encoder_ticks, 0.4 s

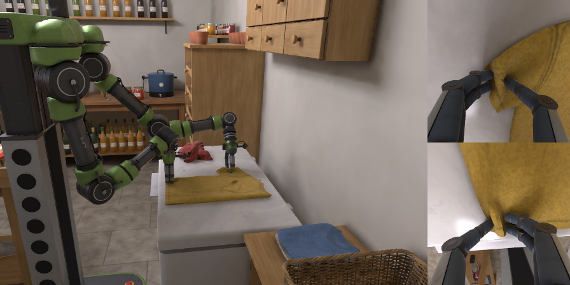R joints -40 3 111 30 -86 135, 381 98 868, 0 0 -100, 1 -100 0, 19, tips 0 -17 145, 12 18 146, -12 19 146. L joints 3 37 61 40 -98 93, 682 183 868, 0 0 -100, 0 -100 0, 19, tips 0 19 145, 12 -17 146, -12 -18 146. Torso joints 617. Base. Camera 389 -1193 1484, 14 94 -32, 99 -15 1
1596,2087,3305,2386,1065,3581,19,0,-17,145,12,18,146,-12,19,146,2082,2467,2746,2504,935,3104,19,0,19,145,12,-17,146,-12,-18,146,617,0,0,2048

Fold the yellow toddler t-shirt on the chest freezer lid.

1604,2081,3310,2389,1063,3575,5,0,-10,146,12,11,147,-12,13,147,2076,2467,2746,2505,938,3108,8,0,13,145,12,-11,146,-12,-10,146,617,0,0,2048
